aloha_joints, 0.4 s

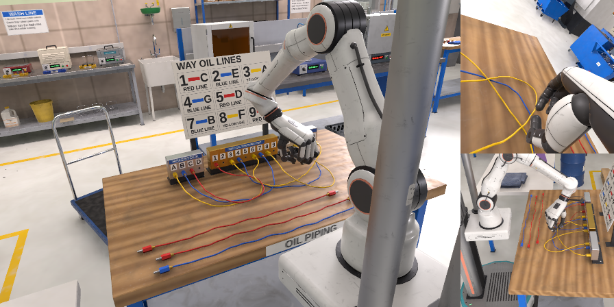R joints 4 24 102 -55 99 116, 507 -137 72, 1 -1 -100, -77 -64 0, 2, tips 25 50 155, 25 84 157, 9 62 105, -14 57 94, -30 55 84. Torso joints 530. Base. Camera -306 532 590, 82 -41 -41, -47 -88 -6
[0.065, 0.420, 1.788, -0.963, 1.728, 2.033, 0.01, 0.025, 0.050, 0.155, 0.025, 0.084, 0.157, 0.009, 0.062, 0.105, -0.014, 0.057, 0.094, -0.030, 0.055, 0.084, 0.530, 0.000, 0.000, 0.000]

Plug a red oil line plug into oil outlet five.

[0.126, 0.373, 1.878, -0.855, 1.773, 2.222, 0.01, 0.025, 0.050, 0.155, 0.025, 0.084, 0.156, 0.009, 0.062, 0.105, -0.014, 0.057, 0.094, -0.030, 0.056, 0.084, 0.530, 0.000, 0.000, 0.000]
